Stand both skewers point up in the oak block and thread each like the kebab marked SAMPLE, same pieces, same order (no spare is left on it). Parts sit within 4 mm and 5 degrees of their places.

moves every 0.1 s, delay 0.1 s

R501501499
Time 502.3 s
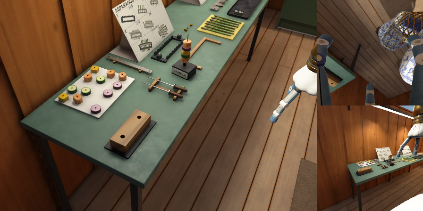C542 R605636395500600501487501401142t500418647i571541647m429541647e646592324

Re496502510
Re501511516
Re505519522
Re502517523
hold
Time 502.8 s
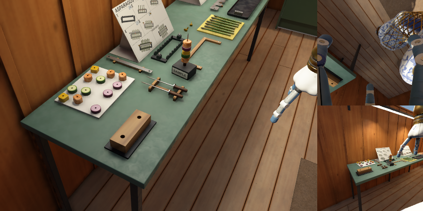C542 R605636395500600501486501401142t500418647i571541647m429541647e649597327

R500501500
hold
hold
hold
B501498499
B504493496
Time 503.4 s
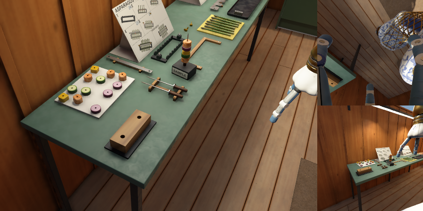C542 R605636395501600501487501401142t500418647i571541647m429541647e651600329

B508484492
B512475487
B515468483
B519461479
B522454475
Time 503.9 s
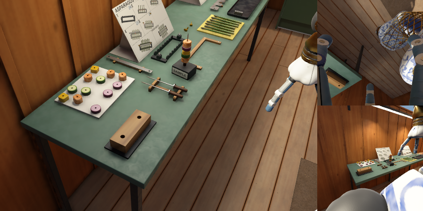C542 R605636407501600501482501402142t500418647i571541647m429541647e649600338

B525447472
B527442469
B529439467
B530437466
B531435466
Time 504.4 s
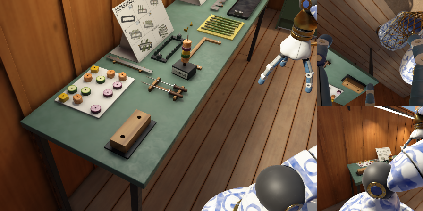C542 R609636438501600501472501404142t500418647i571541647m429541647e645600363

B530435466
B529436466
B530439467
B528442469
B525447472
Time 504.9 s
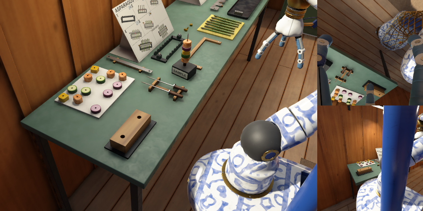C542 R618637472501600500460501408142t500418647i571541647m429541647e643599396

B523452475
B520459478
B516466482
B512474487
B509483491
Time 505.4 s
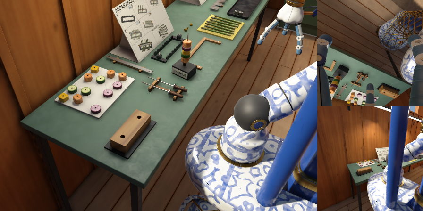C542 R626637494501600500453501412142t500418647i571541647m429541647e645599418

B505492495
hold
hold
hold
hold
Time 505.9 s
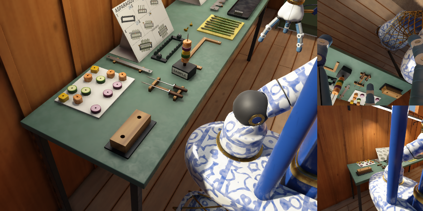C542 R628636497501600501452501412142t500418647i571541647m429541647e645599422

hold
R496500500500501500500t500501500i499500500m501500500
R492500501500503500500t500507500i494497500m506497500e493490498
R486501501500505500500t500512500i490494500m510494500e488483496
R482501500500507500500t500511500i490494500m509494500e488485498
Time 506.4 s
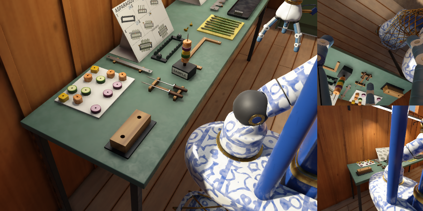C542 R625637497501600500449501414139t500423647i567539647m433539647e644597422

R477502501500509500500t500509499i491495499m509495499
R474503502500510499500t500506500i491495500m509495500
R470504502501512499500t500505500i491494500m510495500
R467505503501513500500t500505500i490494500m510494500
R466507503500513500500t500507500i490494500m510494500
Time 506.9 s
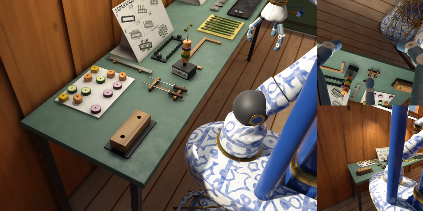C542 R612638499503600501434502425107t500436647i552530647m448530647e637590423

R467509503500513500500t500508500i490494500m510494500
R467509502501513500500t500508500i490494500m510494500
R468510502501513500500t500508500i490494500m510494500
R469511502500514500500t500508500i490494500m510494500
R468513502500514500500t500509500i489494500m511494500
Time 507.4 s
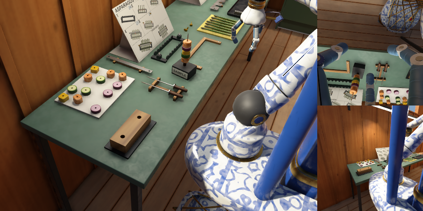C542 R594644501504600500418503443077t500447647i537521647m463522647e629584427

R469514502501513500500t500510500i489494500m511494500
R469515502501513500500t500512500i489494500m511494500
R470516503501513500500t500512500i490495500m510494500
R470517502501513500500t500512500i495497500m505497500
R471518502501513500500t500513500i496498500m504498500
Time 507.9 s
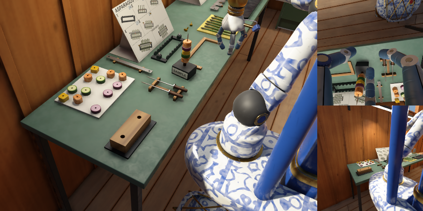C542 R578652502505600499407504465043t500464647i522513647m478513647e619579434

R471519502501513500500t500504500i498498499m502498499
R471520503501513500500t500507497i489493495m511493495e488503520
R471521503501513500500t500503500i499500500m501500500
R472521502500513501500t500504499i496498499m504498499
R471520502501513500500t500510497i490494495m510494495
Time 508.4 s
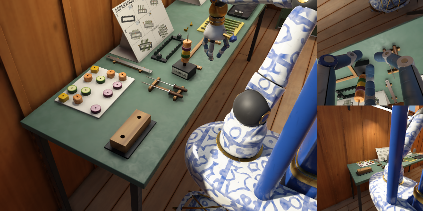C542 R563663504505600499401505488025t500475646i516509645m484509645e610578444

R471520502501513500500t500500501i503502501m497502501
R471521502501513500500t500499501
R472521503501513500500i509505504m491505504
R472521503501513500500t500499501
R471521502501513500500
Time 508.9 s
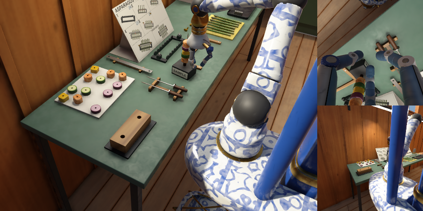C542 R547674506506600498401506513028t500477646i519511646m481511646e601581455

R471521502501513500500
R471520502501514500500
R472520502500513500500
R474519502501512500500
R476518502501511500500
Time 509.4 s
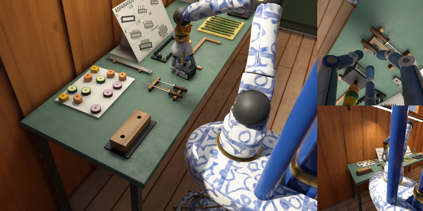C542 R532685507506600496407507536030t500477647i520511647m480511647e590587466

R480514502501509500500
R484512501500507500500
R488509501500506500500
R491506501501504500500
R495503500
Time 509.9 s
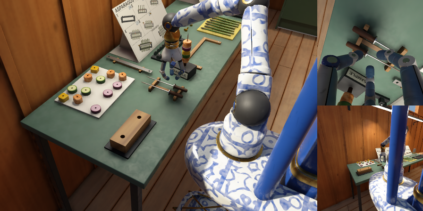C542 R523692509507600496413508549030t500477647i520511647m480511647e581593473

hold
hold
hold
R501504498499500499500
R503510495497500496500e492504503
R505520492496500492500e488512510
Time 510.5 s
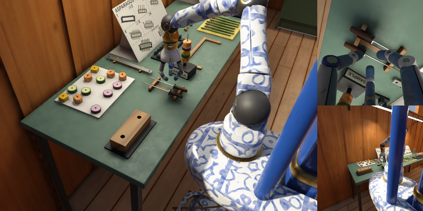C542 R523693508507600496414508550030t500477647i520511647m480511647e580593473

R506527489495499490500e489523517
R507530489495499491500e491525518
R507527491496499493500e495523515
R506520493498500496500e500517511
R505514496e504511507
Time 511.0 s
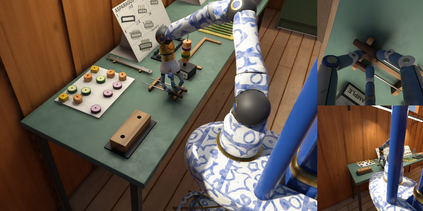C542 R526706503521597488415524548030t500477647i520511647m480511647e576603481

R505508497e505505504
R504506498
R503504499t500502499
R501503500m499501500
Rt500503499
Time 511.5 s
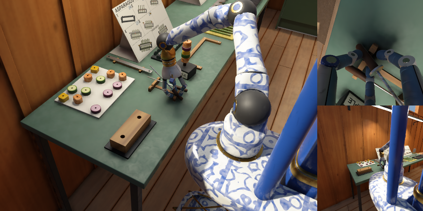C542 R529710501522597487416526548030t500475647i520511647m481511647e577606483

Rt500501500i497499500m503499500
Rt500501500i495498500m504498500
Rt500501500i495497500m504498500
Rt500501500i495497500m504497500
Rt500501500i495497500m504497500
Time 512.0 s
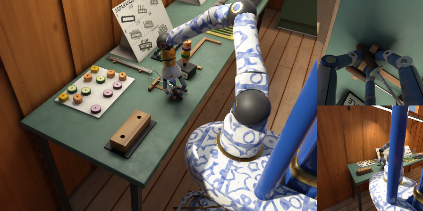C542 R529711501522597487416526548026t500475647i516510647m483510647e577606483

Ri495497500m504497500
Ri495497500m505498500
Rt500501500i498499500m503499500
Rt500507498i493496496m507496496
Rm505496496
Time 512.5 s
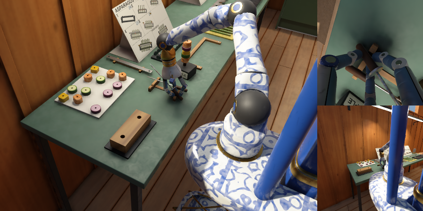C542 R529711502522597487416526548018t500475647i511507648m489507647e577606483

Ri494496496m504496497
Rt500507497i494495496m504496497
Rt500508497i493494495m505495496
Rt500509497i492494495m506494496
Rt500510497i492493494m507493495
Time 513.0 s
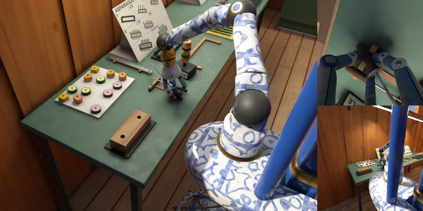C542 R529711501523597487416526548016t500476646i509506646m490507646e577606483

Ri491492494m508492495
Rt500512496i490492493m508491494
Ri489491492m509491493
R500500500t500513495i488491492m510490493
R500498500t500514495i488490491m511490492
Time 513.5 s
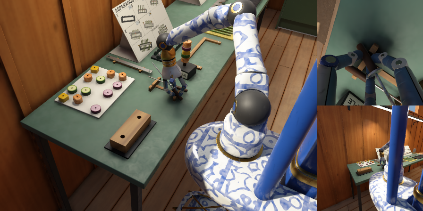C542 R529711501523597487416526548015t500476646i509506646m491506645e577606483

R499495500t500515494i487489491m511490492
R500490500t500516493i487489490m512490491
R500483500i489490492
R498472498t500511496i496493497m504494497
R495463494502502502500
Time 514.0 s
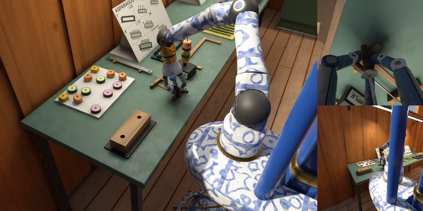C542 R528705501522597487416525548010t500477646i506504644m492504644e578604481

R488463482504505504500t500512495i495492496m505494496
R481467471507508506500t500514494i493491494m507492495
R474474463508510507500t500515493i491489493m509491493
R472480459509511508500t500516493m510491493
R471485458509512509500i491489493e489471467
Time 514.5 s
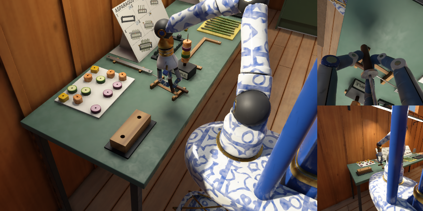C542 R519688489512599497421512560010t500477646i506504644m492504644e579589470

R470488457509512509500m509491493e485473465
R469492456509511509500
R469497455509511509500
R470499455509511509500
R469499456509511509500t500517492i492488493
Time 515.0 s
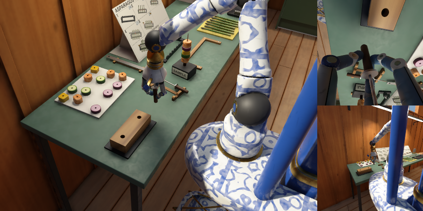C542 R502684467499599514435488575010t500477646i506504644m492504644e570576453

R469499456509511509500
R469500456509511509500
R469500455509511509500i493488493m508491494e469504489
R470500456509511509500e466512501
R472500460509510509500t500514493i496490495m505493496e463517505
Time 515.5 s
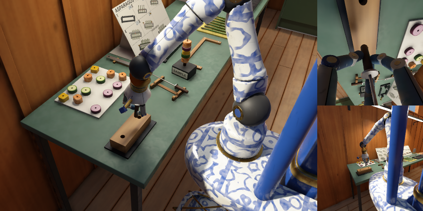C542 R484684444489594533455466582010t500477646i506504644m492504644e554574440

R476500466508509508500t500516492i494489494m507492495e463519504
R482500475505507506500t500517491i493488493m507491494e471516502
R489500485503504503500t500518491e481511500
R495500493t500514493i496490495m504493496
Rt500511495i498492497m501495498
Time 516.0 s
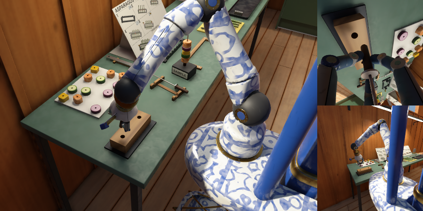C542 R474684431485588544469453583010t500478645i507504644m492504644e538582442

R500500500500500501500t500512495
Rt500514494m502494498
hold
hold
hold
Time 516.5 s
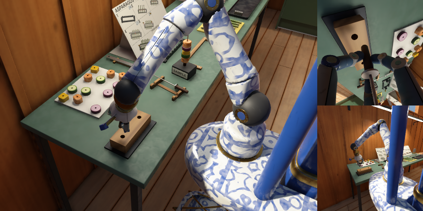C542 R474684431485588544469453583011t500478645i508505645m491503645e537582442

Rm504496497
R500499501
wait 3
R500501499499500498500
R499502499498500496500t500512494i496490496m504497497e495509510
R498503498497500494500e491515517
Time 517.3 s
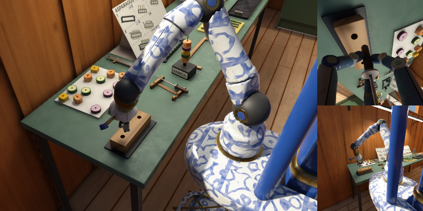C542 R474684431486589544469454583011t500479645i508505645m491503645e537582443

R497504497495500492500
R496505496494500491500
R496505496494500491500
R497504498496500493500
R498502499497500495500
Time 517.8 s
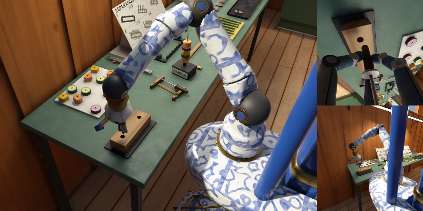C542 R473686429498593536463466587011t500479645i508505645m491503644e532590449

hold
hold
hold
R502504499t500511495i495490495m505497498
R504509498
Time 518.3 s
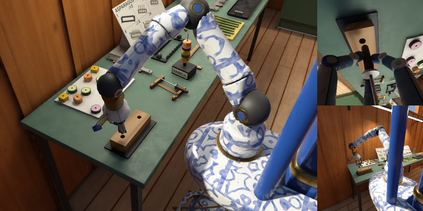C542 R472687429502594533462470588011t500479645i508505645m491503644e530592450

R504511498
R502511499
R501512500e494508504
R501513500e493512507
R501514500e493513508
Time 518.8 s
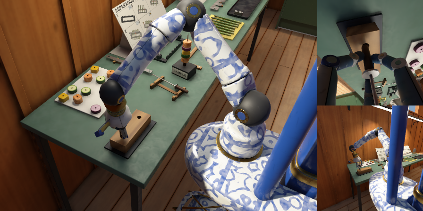C542 R474693428502594533462470588011t500479645i508505645m491504645e528594451

R500512500e494512507
R500508500t500511495i493488494m506497496e496508505
Rt500510496i491486492m508495495
Rt500510496i489485490m510493493
Rt500511496i488484490m511492493
Ri488484489
R499500501
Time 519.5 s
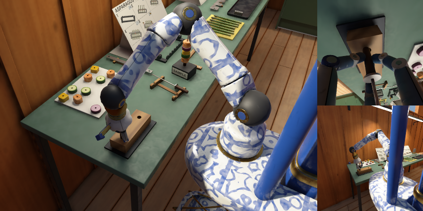C542 R474697428502594533462470588009t500482643i508506645m492505645e526599454

R499497502
R500494504
R500492504t500509496i490486491m507495495
R500495503t500507497i492488493m505497497
hold
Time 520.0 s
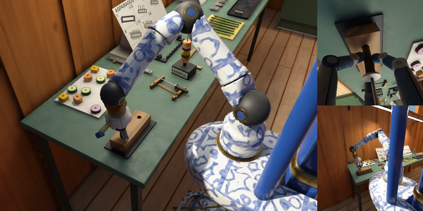C542 R474694429502594533462470588009t500481644i509505645m492505645e528597455

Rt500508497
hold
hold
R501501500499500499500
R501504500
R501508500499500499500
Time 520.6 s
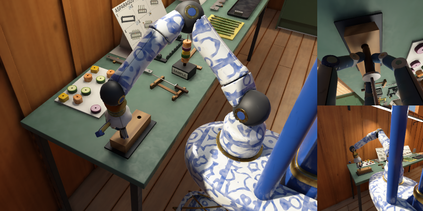C542 R474694430503595532462471588010t500481644i509505646m492505645e528597455

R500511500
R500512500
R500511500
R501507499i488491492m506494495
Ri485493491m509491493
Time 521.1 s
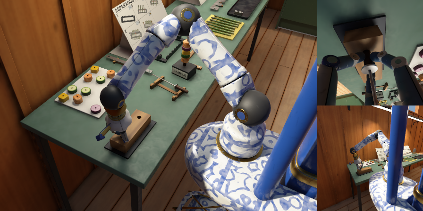C542 R474700430503595532462472588011t500481644i511501645m492507646e526600455

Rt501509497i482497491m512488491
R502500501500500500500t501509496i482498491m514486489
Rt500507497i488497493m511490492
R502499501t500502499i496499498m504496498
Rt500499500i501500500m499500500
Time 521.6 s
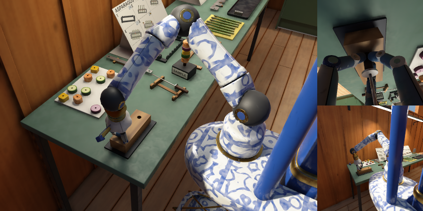C542 R473701429503595531462472588011t500483644i510498644m491508646e525601456

R502498501t500498500i501500500m498500500
Rt500498500i501501500m498501500
R501498501t500498500i501501500m498501500
R500497501t500494501i505505500m493503500
R500497501t500487501i515513500m486506500
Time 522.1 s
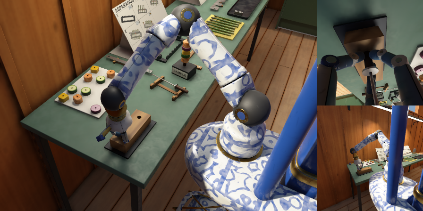C542 R474700430503595532462472588017t500480644i514499645m489510646e526600456

R500497500t500488502i514515501m486505500
R500497499t500493501i509512501
R501496499t500499501i503506501
R502494496t500502501i500502501
R504491491
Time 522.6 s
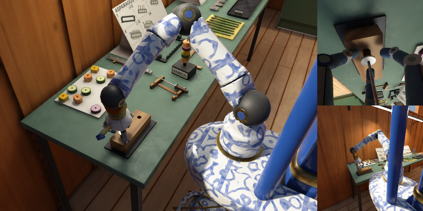C542 R474698430503595532462472588046t500467646i527514646m475515646e526599455

R508484483
R514477477t500502500i497499500m502499500
R525474477499499499500t500505500i495498500m503498500
R536476485497497499500t500505500i495498500
R543483503495495498500t500505500i495498500m503498500
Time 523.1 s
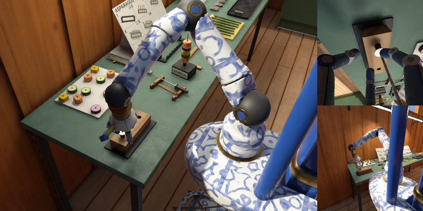C542 R480689420503595531461472588042t500471647i525514647m476515646e530593451

R545491520495494498500t500504500i497498500m503498500e548486523
R540498534494494497500t500504499i495497498m505497499e552495531
R534501542494494497500t500501500i499499500m501499500e553502534
R527503547494494497500t500503499i496498499m503498499e553508533
R523504549495494498500t500500501i501501501m500500501e551514530
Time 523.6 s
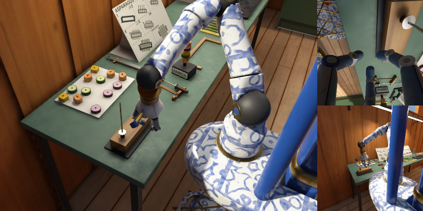C542 R501685431501597523451481585029t500477646i519511646m480512646e556586462

R519505551496494498500e548518527
R517505552496494498500e545519523
R515506552496494498500t500499500e541519519
R515506551496494499500e538520515
R514506552496494499500e534520512
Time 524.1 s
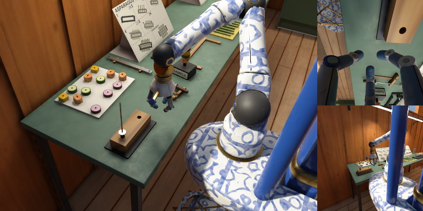C542 R512687457502599514441490580030t500477647i520512647m480512647e582596475

R514506552496494498500e530521511
R514506552497494498500e525521509
R514506553497494498500
R514506553497494499500
R514506553496494499500
